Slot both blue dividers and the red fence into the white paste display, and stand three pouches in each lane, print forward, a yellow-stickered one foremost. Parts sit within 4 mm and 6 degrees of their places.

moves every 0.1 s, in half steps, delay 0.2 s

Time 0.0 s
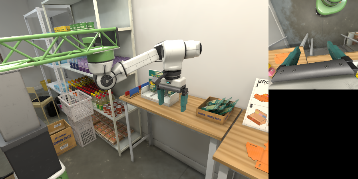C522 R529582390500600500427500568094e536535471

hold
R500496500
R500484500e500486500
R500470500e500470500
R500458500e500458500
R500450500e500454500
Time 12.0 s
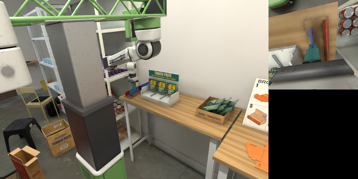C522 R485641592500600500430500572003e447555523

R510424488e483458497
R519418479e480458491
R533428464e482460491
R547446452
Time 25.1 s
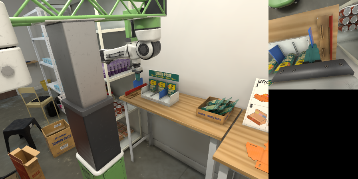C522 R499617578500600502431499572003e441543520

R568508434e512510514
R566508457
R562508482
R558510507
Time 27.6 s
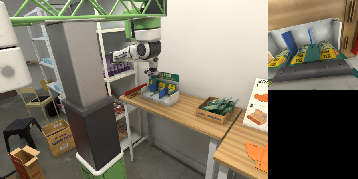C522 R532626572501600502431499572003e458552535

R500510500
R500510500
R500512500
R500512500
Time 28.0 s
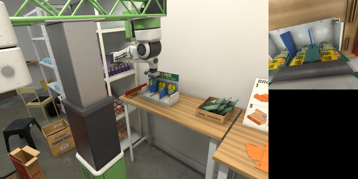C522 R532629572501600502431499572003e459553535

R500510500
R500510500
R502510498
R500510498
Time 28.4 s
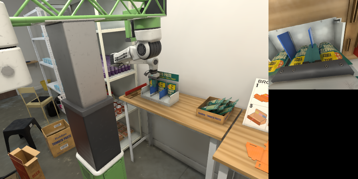C522 R532631572501600502431499572003e459555535

R500510500
R500510500
R500510500
R500510500
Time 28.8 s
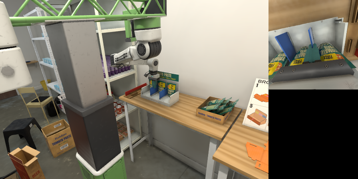C522 R532634572500600502431499572003e459556535

R500512500
R502512500
R502508500
R500500500
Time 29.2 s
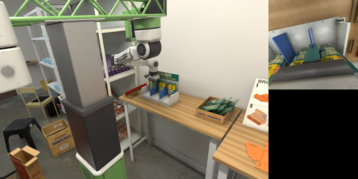C522 R532636572500600502431499572003e460558534

hold
hold
hold
hold
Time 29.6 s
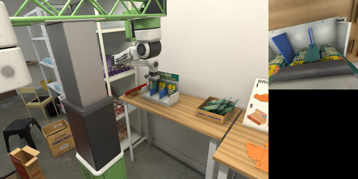C522 R532636572500600501431499572003e460558534

hold
R500500500500500500521
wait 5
R500498500
R500492500
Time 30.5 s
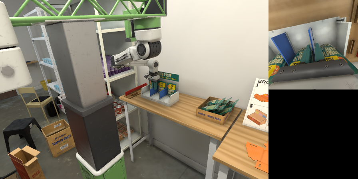C522 R532637572500600502431499572024e460558534

R500484500
R490474504
R479466507
R460462515
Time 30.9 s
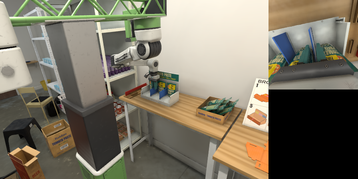C522 R532634572500600502431499572024e459556534

R443464523
R426474532
R411490541e463482472
R406502544e467486473
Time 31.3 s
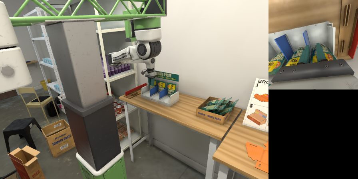C522 R522627576501600502431499572024e452552530

R404508544e473494474
R406510544e480500479
R408512543500500500500e485502482
R417512540e490500489
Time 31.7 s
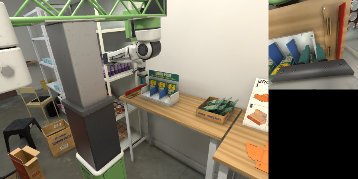C522 R501627585501600501431499572024e446550524

R432508531e495504493
R453504522e497502496
R470502513
R485502507
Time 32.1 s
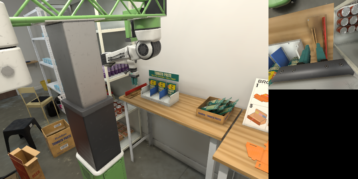C522 R485629593501600501431500572024e445550523

hold
hold
hold
hold
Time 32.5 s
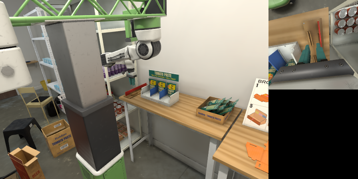C522 R482630594501600501431500572024e445551522

R506504513
R513512530
R523524553
R530532570
R532540572
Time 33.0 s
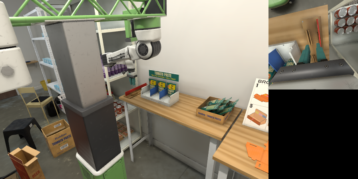C522 R484632599501600501431500572024e450553528

R529548564
R517552542
R507552519
R501538506
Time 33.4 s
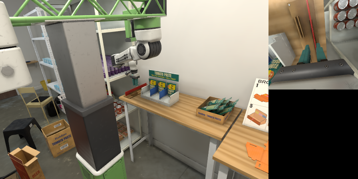C522 R490641613501600501431500572024e466559538

R503522504
R500510500
hold
hold
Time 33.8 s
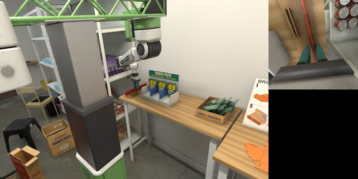C522 R490649615501600501431500572024e470562539

hold
R500500500500500500476
hold
hold
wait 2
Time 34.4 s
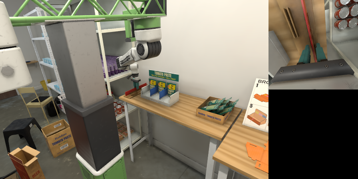C522 R490649615501600501431500572021e470562539

hold
hold
hold
R500494500
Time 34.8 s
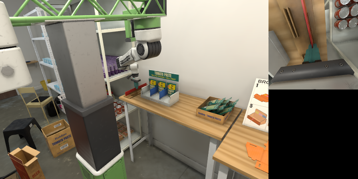C522 R490649615501600501431500572003e470562539

R500484500e492486501
R497470496500498500500e481478497
R494454489500496500500e468472491
R490436477500492500500e450464478
R488426465500486498500e441462471
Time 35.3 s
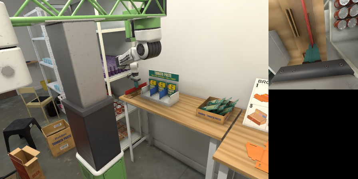C522 R490644614500600501430499571003e466558538

R487428456500480498500e437464464
R489438447500472498500e441468461
R496454440498468498500
R504468439498466500500
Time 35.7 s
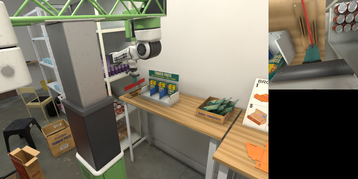C522 R487630606501600502422499562003e452550531

R510480438500464500500
R512486439500462498500
R514490439498462498500
R517490441498462500500e475496470
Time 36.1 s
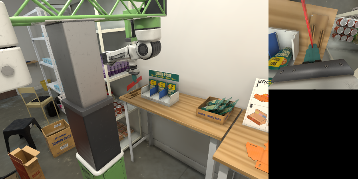C522 R489623593501600503408499540003e444549522

R519490440500460500500e477494473
R523492442500460498500e482500475
R529496443498462498500
R536498446498462500500
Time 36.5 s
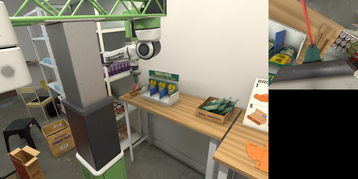C522 R492621580500600503401500511003e439548516

R542502447500462500500
R549502450500462500500
R553504451500462498500e509518505
R553504451500462498500e511516508
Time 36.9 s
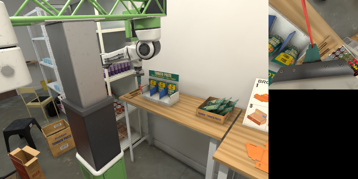C522 R501621568500600503402500482003e439552514

R551502449498462498500
R553502451498462500500
R553506453500462500500
R550510457500466500500
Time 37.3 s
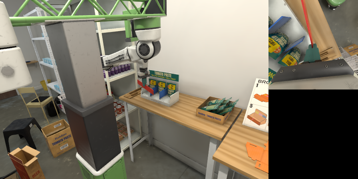C522 R512622558500600502411501455003e442556516

R546516468500470498500
R542522481500476498500
R535528492500486500500
R525530502500492500500e523516517
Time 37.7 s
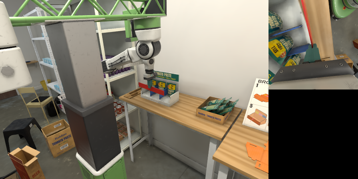C522 R523625550500600502424501435003e447564518

R517524507e516510512
R509516509
R505508505
hold
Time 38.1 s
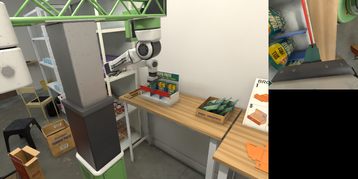C522 R528631550500600502428501431003e451567520

R500500500
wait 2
R502500500
R504504501
R505508503498500500500
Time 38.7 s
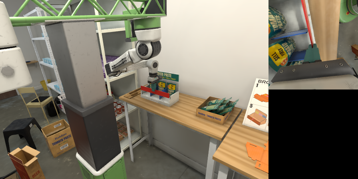C522 R528632551500600502428501431003e451568521

R503508504
R502510502
R500510500
R500510498
